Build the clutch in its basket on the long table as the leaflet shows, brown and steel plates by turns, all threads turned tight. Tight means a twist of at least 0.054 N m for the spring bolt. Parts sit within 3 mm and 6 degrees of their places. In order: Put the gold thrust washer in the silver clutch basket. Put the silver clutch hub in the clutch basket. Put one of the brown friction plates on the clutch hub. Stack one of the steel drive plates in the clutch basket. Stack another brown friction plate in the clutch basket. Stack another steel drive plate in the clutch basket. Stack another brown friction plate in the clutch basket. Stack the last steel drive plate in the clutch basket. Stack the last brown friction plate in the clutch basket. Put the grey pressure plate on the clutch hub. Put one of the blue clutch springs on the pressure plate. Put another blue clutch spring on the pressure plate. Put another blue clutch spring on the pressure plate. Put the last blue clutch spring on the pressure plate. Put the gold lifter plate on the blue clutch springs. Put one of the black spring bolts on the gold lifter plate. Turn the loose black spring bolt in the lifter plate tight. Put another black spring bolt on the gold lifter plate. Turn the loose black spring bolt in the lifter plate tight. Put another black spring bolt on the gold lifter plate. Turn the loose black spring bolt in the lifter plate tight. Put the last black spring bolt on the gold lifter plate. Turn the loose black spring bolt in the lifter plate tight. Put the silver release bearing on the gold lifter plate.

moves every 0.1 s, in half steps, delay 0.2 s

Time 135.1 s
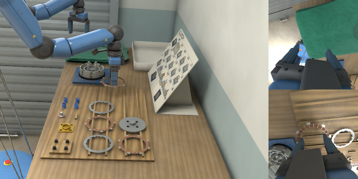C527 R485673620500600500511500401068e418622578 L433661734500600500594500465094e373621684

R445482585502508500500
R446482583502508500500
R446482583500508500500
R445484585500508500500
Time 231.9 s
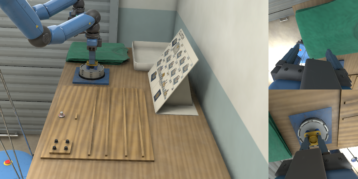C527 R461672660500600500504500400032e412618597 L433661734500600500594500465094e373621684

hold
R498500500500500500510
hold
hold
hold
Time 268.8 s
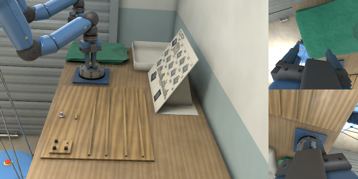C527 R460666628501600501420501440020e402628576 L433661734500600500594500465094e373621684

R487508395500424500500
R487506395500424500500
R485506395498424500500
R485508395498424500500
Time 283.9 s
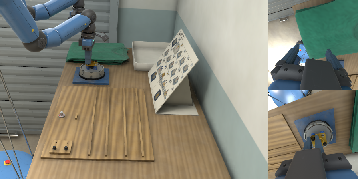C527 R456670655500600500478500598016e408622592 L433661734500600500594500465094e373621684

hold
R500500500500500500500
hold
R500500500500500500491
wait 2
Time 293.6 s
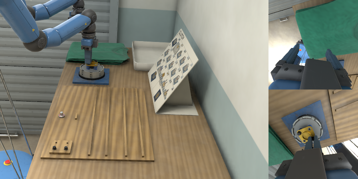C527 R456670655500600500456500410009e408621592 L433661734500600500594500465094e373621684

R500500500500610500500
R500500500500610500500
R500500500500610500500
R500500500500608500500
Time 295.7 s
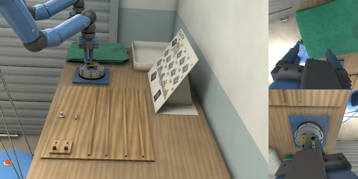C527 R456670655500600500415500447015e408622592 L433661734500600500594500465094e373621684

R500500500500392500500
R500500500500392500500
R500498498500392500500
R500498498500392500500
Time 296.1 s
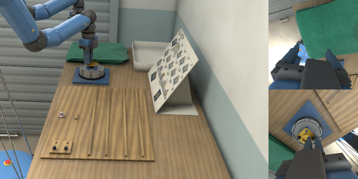C527 R456670655500600500482500402015e408622592 L433661734500600500594500465094e373621684

R498500500500392500500
R498500500500390500500
R500500500500390500500
R500500500500392500500
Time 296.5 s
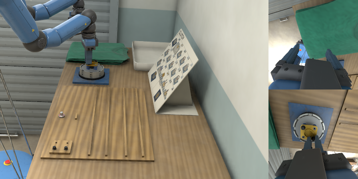C527 R456670655500600500553500415015e408622592 L433661734500600500594500465094e373621684

R500498500500392500500
R500498500500392500500
R500498500500392498500
R500500500500390498500
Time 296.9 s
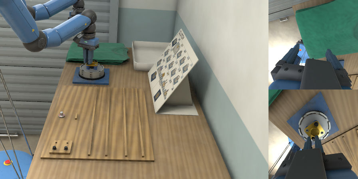C527 R456670655500600500600500492015e408621592 L433661734500600500594500465094e373621684

R500500500500398500500
R500500500500438500500
hold
R498500498500496500500
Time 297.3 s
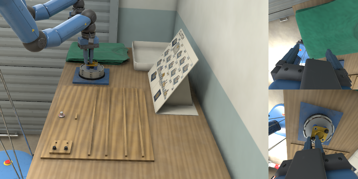C527 R456670655500600500583500555015e408622592 L433661734500600500594500465094e373621684

hold
R500498500
R500498500500502500491
hold
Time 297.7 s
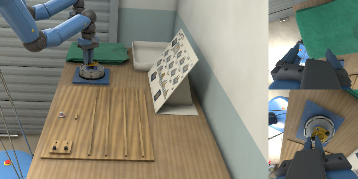C527 R456670655500600500581500559015e408622592 L433661734500600500594500465094e373621684

R500500500
hold
hold
hold
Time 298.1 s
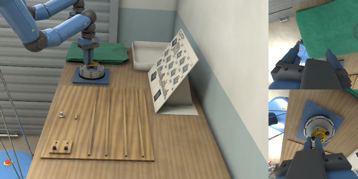C527 R456670655500600500581500558009e408622592 L433661734500600500594500465094e373621684

R500500500500506500500
R500500500500544500497
R500500500500586500497
R500500500500602500497
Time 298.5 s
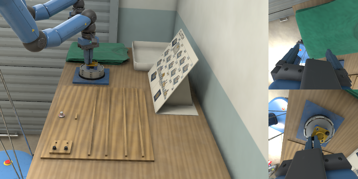C527 R456670655500600500589500546009e408622592 L433661734500600500594500465094e373621684

R500500500500606500497
R500500500500606500497
R500500500500606500500
R500500500500606500500
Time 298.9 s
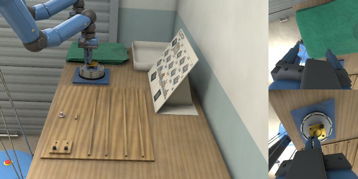C527 R456670655500600500595500468009e408622592 L433661734500600500594500465094e373621684

R500500500500606500500
R500500500500606500500
R500500500500606500500
R500500500500606500500
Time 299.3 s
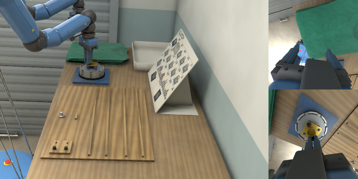C527 R456670655500600500542500409009e408622592 L433661734500600500594500465094e373621684

R500500500500604500500
R500500500500604500500
R500500500500606500500
R500500500500606500500
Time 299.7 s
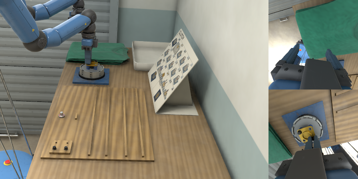C527 R456670655500600500473500404009e408621592 L433661734500600500594500465094e373621684

R500500500500606500500
R500500500500606500500
R500500500500606498500
R500500500500606498500
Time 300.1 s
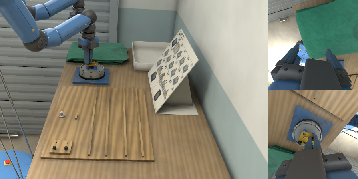C527 R456670655500600500411499454009e408621592 L433661734500600500594500465094e373621684

R500500500500600500500
R500500498500562500500
hold
hold
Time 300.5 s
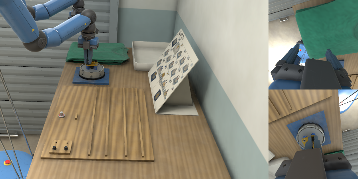C527 R456670655500600500403500526010e408621592 L433661734500600500594500465094e373621684

hold
R500500500500502500510
hold
hold
hold
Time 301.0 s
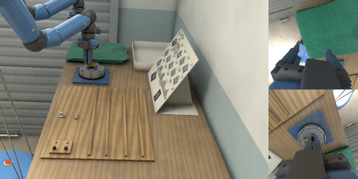C527 R456670655500600500405500530011e408621592 L433661734500600500594500465094e373621684

hold
hold
R500488500
R500476494500494500500
R500474462500470500500
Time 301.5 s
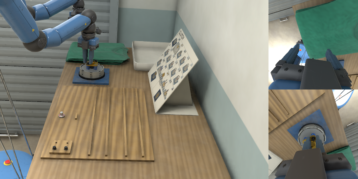C527 R456670655500600500405500530020e408621592 L433661734500600500594500465094e373621684

R500480426500444500500
R499492406500430500500
R497500398500426500500
R497506396500424500500
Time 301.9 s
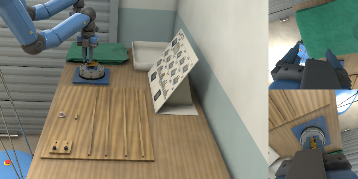C527 R456665641500600500400500494020e404626583 L433661734500600500594500465094e373621684

R499508398498424500500
R499508398498424500500
R499506398498424500500
R499506398498424500500
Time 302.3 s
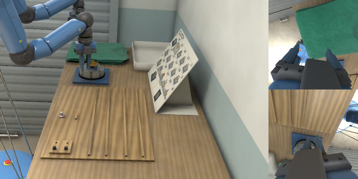C527 R456666621500600500416501446020e396631569 L433661734500600500594500465094e373621684

R499508396498424500500
R499508396500424500500
R501506396500424500500
R501506398498424500500
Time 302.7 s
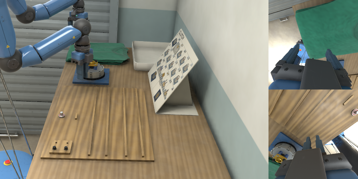C527 R455668598500600500460501408020e387633560 L433661734500600500594500465094e373621684

R499508398498422500500
R499508396498422500500
R501508396498424500500
R501508396498424500500
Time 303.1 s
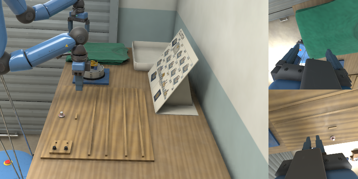C527 R455669572500600501525501403020e380633556 L433661734500600500594500465094e373621684

R501506396498424498500
R501506396498424498500
R501508396496424500500
R502508394496424500500
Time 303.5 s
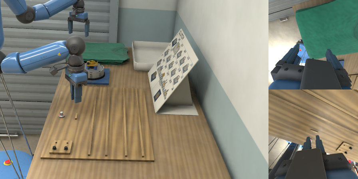C527 R455671549500600501574501433020e378633557 L433661734500600500594500465094e373621684

R502506394498424500500
R501506396498424500500
R501508396498422500500
R502508394498422500500
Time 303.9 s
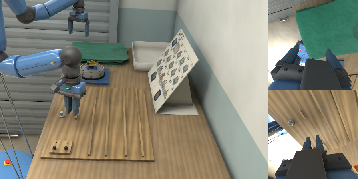C527 R455672527500600501599500485020e383633555 L433661734500600500594500465094e373621684

R501510396498424500500
R503518406498432500500
R502524424498442500500
R502526456498464500500
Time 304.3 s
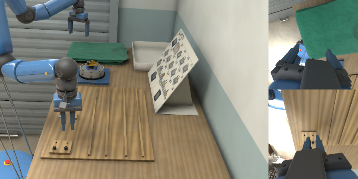C527 R455675507500600501594500535020e391632549 L433661734500600500594500465094e373621684

R501524486
R500514500
R500504502
hold
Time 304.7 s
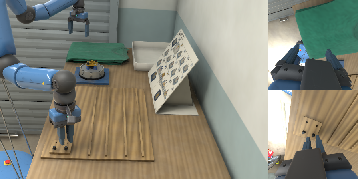C527 R455680499500600500584500554020e392632548 L433661734500600500594500465094e373621684

hold
hold
hold
R500514500
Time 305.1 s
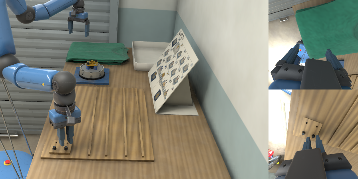C527 R455680499500600500584500554020e392632548 L433661734500600500594500465094e373621684

R500526500
R500524500
R500516498
hold
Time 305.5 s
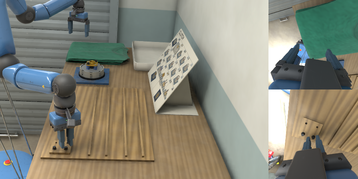C527 R455684499500600500584500554020e392632548 L433661734500600500594500465094e373621684

R500502500
hold
hold
R500498500500500500480
hold
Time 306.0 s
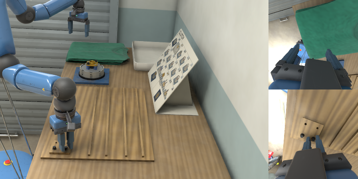C527 R455686499500600500584500554020e392632548 L433661734500600500594500465094e373621684

hold
hold
hold
hold
hold
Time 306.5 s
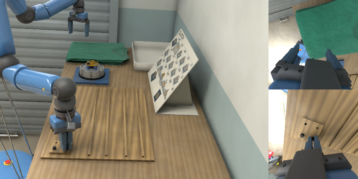C527 R455685499500600500584500554009e392632548 L433661734500600500594500465094e373621684

hold
R500476500
R500454506
R500454538500490500500
R498464576502478500500
R499474598502472500500
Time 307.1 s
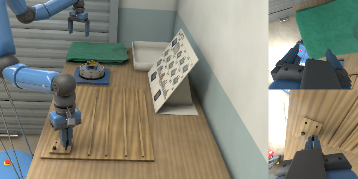C527 R455679500500600499584500555009e391632549 L433661733500600500594500465094e373621684

R500484606500470500500
R500490610500470500500
R498490610502470500500
R498490610502470500500
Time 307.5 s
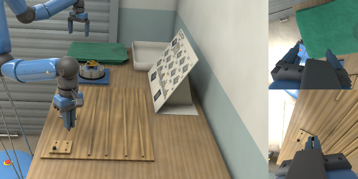C527 R455674525500600499568501574009e383633555 L433661734500600500594500465094e373621684

R500490608502472500500
R502490610502472500500
R500490612502470500500
R500488610502470500500
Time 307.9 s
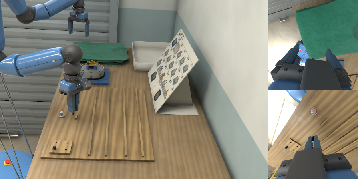C527 R455672546500600499552501585009e378633557 L433661734500600500594500465094e373621684

R500490608502470502500
R500490610502470502500
R502490610502472500500
R502490610502472500500
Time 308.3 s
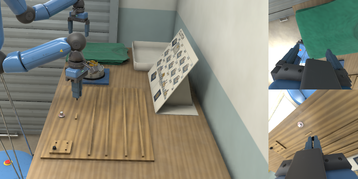C527 R455669571500600499531501595009e381633556 L433661734500600500594500465094e373621684

R500490612502470500500
R500492612502470500500
R502492612502470500500
R502490610502470500500
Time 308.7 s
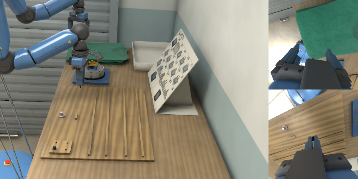C527 R455667595500600499509501600009e389633561 L433661734500600500594500465094e373621684

R502488610502470500500
R500486610502470500500
R500484610500470500500
R500486610500472500500
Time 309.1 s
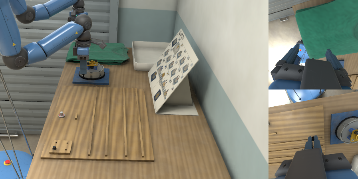C527 R455664623500600500483500599009e398630572 L433661734500600500594500465094e373621684

R502488610502472500500
R502492610502470500500
R500496608502470500500
R501508598502474500500
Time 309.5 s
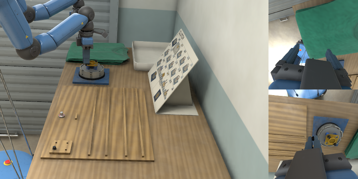C527 R456662644500600499464501593009e406624588 L433661734500600500594500465094e373621684

R502518580502478500500
R502522546502486500500
R501520514
R500512500
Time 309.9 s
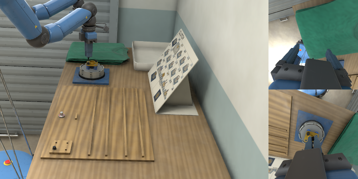C527 R456664664500600500447500585009e410617599 L433661734500600500594500465094e373621684

hold
hold
hold
R500504500
